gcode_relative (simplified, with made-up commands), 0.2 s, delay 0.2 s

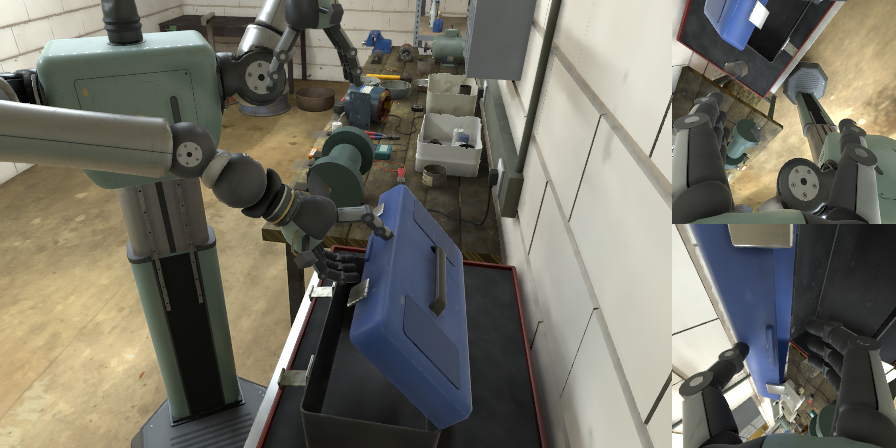R 515 288 1235, 16 76 -63, -26 -58 -77, 69, tips 0 -51 143, 23 33 146, 0 36 146, -23 36 145. L 289 290 1456, 0 0 -100, 0 -100 0, 126, tips 0 76 145, 23 -74 147, 0 -74 147, -23 -74 147. Camera 1087 12 1687, -79 31 -53, 37 93 0

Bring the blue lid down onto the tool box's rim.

T1 G91 G1 X-7.5 Y-9.9 Z-23.3 A0.0 B0.1 C2.2 S91.9
T1 M100 (thumb) 0.0 4.2 2.1
T1 M100 (index) 0.0 3.0 0.1
T1 M100 (middle) 0.0 3.7 -0.6
T1 M100 (ring) 0.0 2.9 0.6
T2 G91 G1 X0.5 Y1.5 Z-0.3
